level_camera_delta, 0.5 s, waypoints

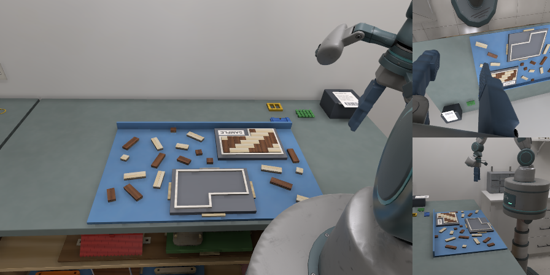R 337 331 489, -16 99 6, -92 -17 36, 76. Base. Camera 597, 2 61 79, 100 -4 0

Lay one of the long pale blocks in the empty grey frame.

R500621500 B500500500
